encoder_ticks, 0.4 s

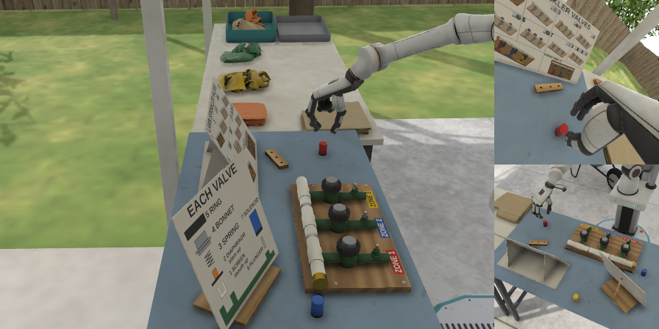R joints 38 30 88 7 31 -30, 650 -409 961, -1 0 -100, 89 -46 -1, 38, tips 21 37 176, 33 96 178, 9 96 178, -14 57 94, -30 56 84. Torso joints 503. Base. Camera 887 1140 1723, 2 -86 -51, -100 -2 -1
2485,2384,3054,2123,2398,1709,38,21,37,176,33,96,178,9,96,178,-14,57,94,-30,56,84,503,0,0,2048

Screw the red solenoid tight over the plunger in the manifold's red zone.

2488,2413,3069,2179,2346,1678,38,21,36,176,33,96,178,9,96,178,-15,57,94,-30,56,84,503,0,0,2048
